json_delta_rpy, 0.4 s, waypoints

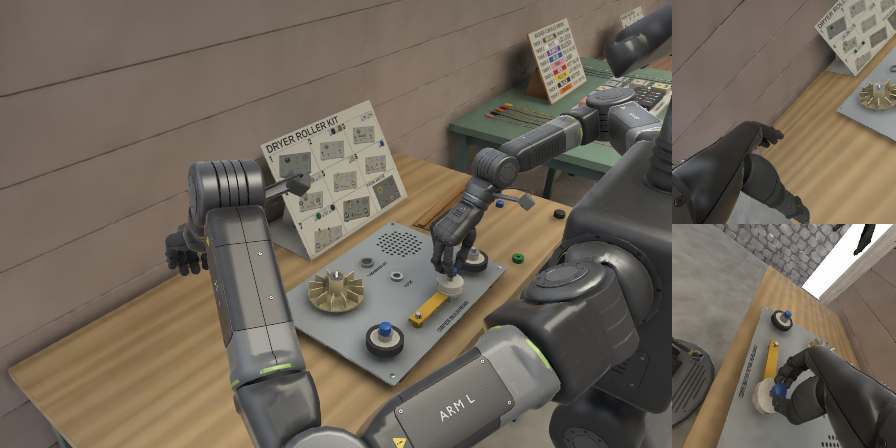R 333 -124 99, 0 0 -100, 27 96 0, 14, tips 14 32 124, 24 60 125, 7 61 125, -10 43 56, -22 42 51. L 438 379 305, 0 0 -100, -97 25 0, 96, tips 15 12 123, 21 -106 124, 4 -106 125, -13 -107 122, -28 -104 102. Base. Camera -80 734 774, 55 -65 -52, -76 -65 -1

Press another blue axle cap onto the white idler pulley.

{"right": {"position": {"x": -0.5, "y": -1.5, "z": -0.7}, "grip": 0.00, "thumb": {"thumb_x": 1.6, "thumb_y": 15.8, "thumb_z": -4.9}, "index": {"index_x": -1.8, "index_y": -8.7, "index_z": -2.9}, "middle": {"middle_x": -0.4, "middle_y": -7.3, "middle_z": -2.8}, "ring": {"ring_x": -0.4, "ring_y": -0.5, "ring_z": -0.5}, "little": {"little_x": 0.4, "little_y": 0.0, "little_z": 0.0}}, "left": {"position": {"x": 0.2, "y": 0.4, "z": -0.2}, "rotation": {"roll": 0.1, "pitch": 0.0, "yaw": 0.0}}, "base": {"forward": 0.2, "left": -0.1, "turn_left": 0.0}}
